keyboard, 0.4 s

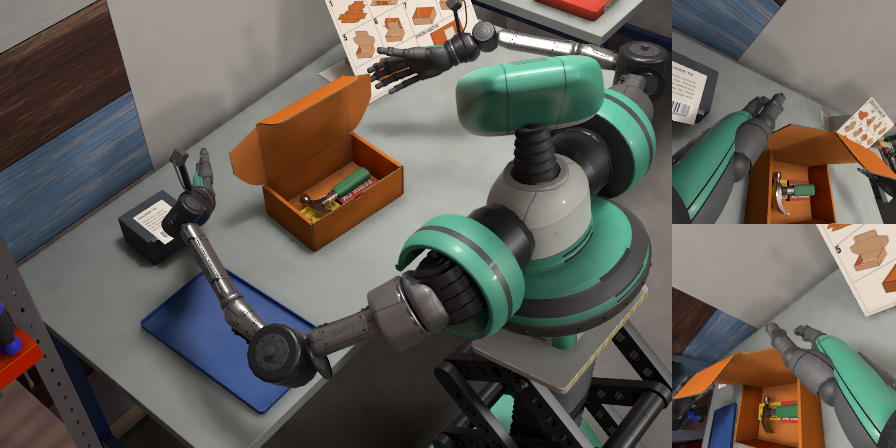R 48 1145 1578, -70 20 -68, -59 37 72, 37, tips 70 88 85, 26 136 105, 4 143 111, -17 134 107, -36 109 98. L -261 1147 1316, 76 21 61, 64 -37 -67, 30, tips 56 -104 74, 26 -143 96, 4 -154 102, -18 -145 97, -40 -123 85. Base. Camera 2140, -5 70 71, 100 6 0

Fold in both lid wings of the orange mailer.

R> a8 f1 s2 x10 thumb -2 2 0 index 0 4 -5 middle 0 2 -2 ring 0 2 -1 little -2 5 -6 L> d4 r1 w8 x1
